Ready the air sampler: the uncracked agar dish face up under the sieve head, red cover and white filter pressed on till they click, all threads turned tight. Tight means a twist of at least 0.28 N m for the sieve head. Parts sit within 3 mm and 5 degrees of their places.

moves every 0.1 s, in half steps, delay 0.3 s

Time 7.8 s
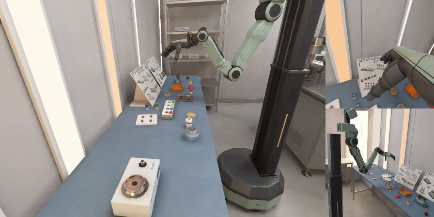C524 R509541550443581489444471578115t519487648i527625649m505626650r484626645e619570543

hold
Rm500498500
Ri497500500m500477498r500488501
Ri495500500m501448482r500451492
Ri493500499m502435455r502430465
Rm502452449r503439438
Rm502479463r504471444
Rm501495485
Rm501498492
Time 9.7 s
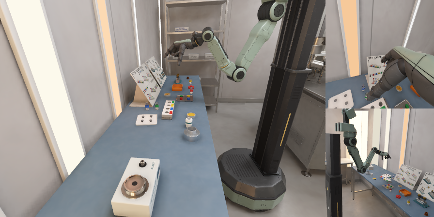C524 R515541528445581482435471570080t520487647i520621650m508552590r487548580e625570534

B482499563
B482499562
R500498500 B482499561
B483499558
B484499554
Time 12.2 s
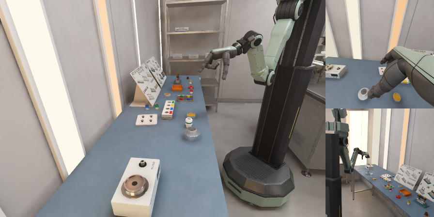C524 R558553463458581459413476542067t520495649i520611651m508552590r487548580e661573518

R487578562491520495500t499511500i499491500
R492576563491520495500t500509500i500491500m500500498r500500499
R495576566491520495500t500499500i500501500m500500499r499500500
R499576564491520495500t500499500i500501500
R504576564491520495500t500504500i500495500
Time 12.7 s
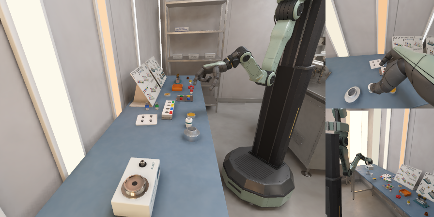C524 R553574480454579459421485560045t519512649i520600650m508552590r487548580e669578528

R509574565491520495500t501520498i502478498m500500498r500500497
R512576564491520495500t500501500i500500499m500500501r501500500
R511578559493518496500t500496500i499505500
R509580552493516496500i498511501
R497574531494512498500
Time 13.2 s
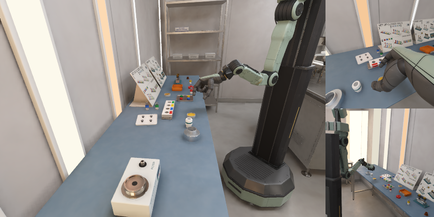C524 R554595499451578461433495574028t520523648i521588649m508552588r486548578e679580536

R485568508496508499500i500501500
R481552495
R486532491
R494514495
R498504499
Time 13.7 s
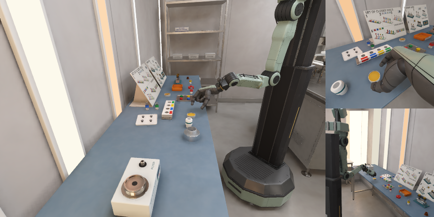C524 R552615505448577462441500580043t520513649i519599650m508552590r487548580e682580538

hold
hold
hold
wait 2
R492514509501504498500
R482528516501506498500
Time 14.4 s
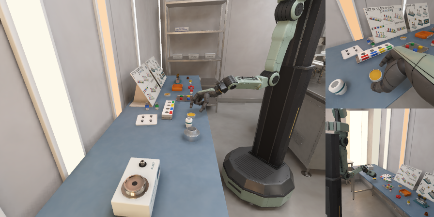C524 R551617504448577462441500580043t520513649i519599650m508552590r487548580e681580538

R476536506500506500500
R475536495t500502500i500498500
R479530488t500506500i500495500
R483524489t500509500i500492500
R492514494t500505500i500495500
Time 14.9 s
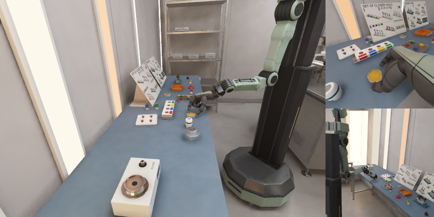C524 R546624506447577464444500583043t520513649i519599650m508552590r487548580e676579536

Rt500504500i500495500
Rt500501500i501497500
Rt500505499i501493499m500500498r500500498
Rt500509499i501490499m500499496r500500496
hold
Rt501511499i501489499m500500496r500500496
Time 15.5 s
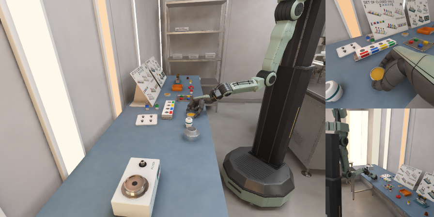C524 R544627504447577464444500583034t520519649i520592650m508552590r487548580e673579535

Rm500500496r500500497
R500496500m500500496r500500497
R500478503m500500496r500500497
R498460509
R493448528500504500500m500500496r500501497
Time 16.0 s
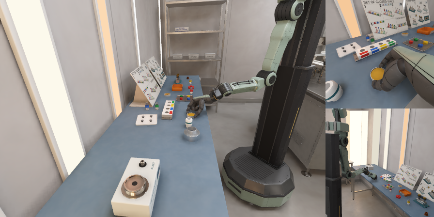C524 R544627504447577464444500583032t520520649i520591650m508552583r487548574e673579535

R490446549500506500500
R485456568500508500500
R482470581500510500500m500501498r499501498
R480476587502510501500
R481478588502510501500
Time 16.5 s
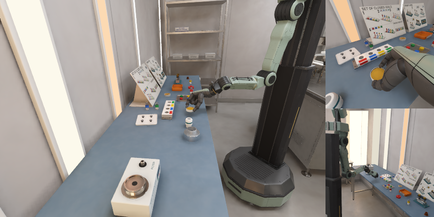C524 R543615512446577466446500584032t520520649i520591650m508552578r487549570e673579536

R481476588500512500500m500501499r500502499
R482476587500512500500
R483478582502510501500
R483478577502510501500
R486482564501510498500
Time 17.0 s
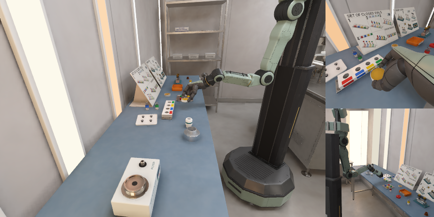C524 R536608537443577471455500589032t520520649i520591650m508553576r486551568e670578539

R490488546501508498500
R494492526
R499498507
hold
hold
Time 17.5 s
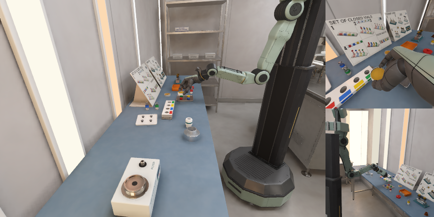C524 R532604555441577476462500592033t520520649i520591650m508554576r486552567e665577542

hold
R500500500 B504500504
B510500511
B518500519
B525501527
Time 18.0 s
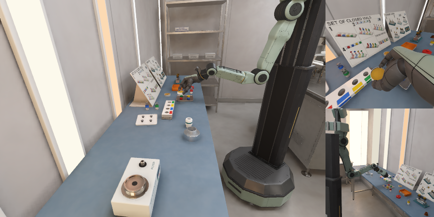C524 R532604555441577476462500592033t520520649i520591650m508554576r486552567e665577541

R497502495 B531501534
B537501540
B543502545
B547502552
R499502496 B551503555
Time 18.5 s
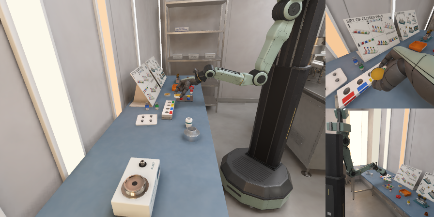C524 R522604530444577470453500588033t520520649i520591650m508554576r486552567e654577528

B555503559
B558503562
B559504563
B560504565
R501498497t502511499 B560504563
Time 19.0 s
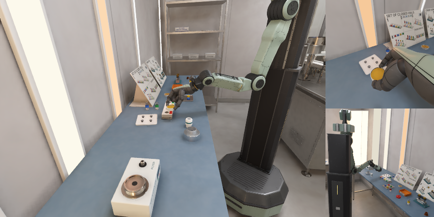C524 R508604474452577459435500576033t520520649i520591650m508554576r486552567e637577500

B559504562
B557504561
B555503558
B551503553
B547503550
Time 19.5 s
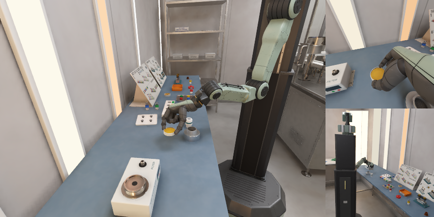C524 R507604406464578448418500557033t520520649i520591650m508554576r486552567e625577463

R501498504 B542502545
B536502538
B530502532
B524501525
B517501516
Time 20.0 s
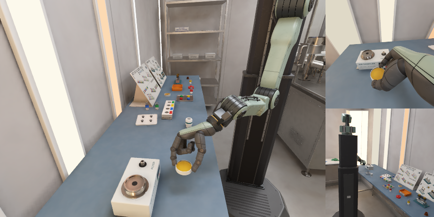C524 R518604353474578442408499540033t521521649i520591650m508554576r486552567e623577435

R498498504 B510501510
R498498506
hold
R500498504498500500500
hold
